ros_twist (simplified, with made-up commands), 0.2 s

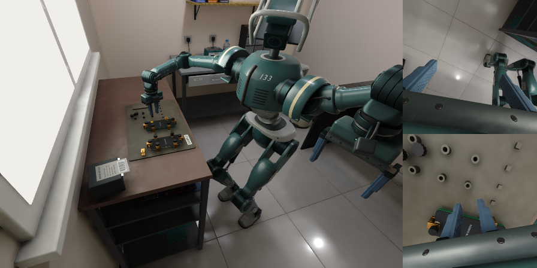R 439 -390 53, 0 0 -100, -96 -27 0, 27. L 304 464 318, 0 0 -100, 0 -100 0, 110. Base. Camera 736 529 649, -44 -64 -62, -84 54 4

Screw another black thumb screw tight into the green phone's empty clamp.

right_twist: {linear: {x: 0.181, y: -0.187, z: -0.005}, angular: {x: 0.01, y: 0.02, z: 1.68}}
right_gripper: {position: 0.027}
left_twist: {linear: {x: 0.000, y: 0.000, z: 0.000}, angular: {x: 0.00, y: 0.00, z: 0.00}}
left_gripper: {position: 0.110}
cmd_vel: {linear: {x: 0.000, y: 0.000}, angular: {z: 0.00}}
